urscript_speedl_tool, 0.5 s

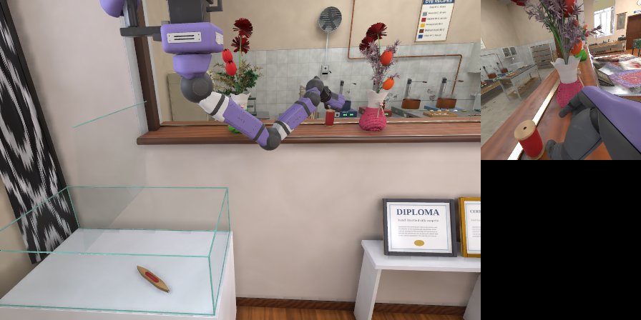R 471 235 1338, 15 65 75, 99 -5 -15, 24, tips 15 18 122, 15 77 123, 7 36 87, -9 31 78, -18 33 70. Base. Camera 1568, -1 36 93, 100 3 0

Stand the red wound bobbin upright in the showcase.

speedl(in_tool([0.008, 0.006, 0.034, 0.01, 0.01, 0.07]), a=5)
rq_move(190)
set_thumb([0.000, 0.000, 0.000])
set_index([0.000, 0.000, 0.000])
set_middle([0.000, 0.000, 0.000])
set_ring([0.000, 0.000, 0.000])
set_little([0.000, 0.000, 0.000])
set_base([0.000, 0.000, 0.000])
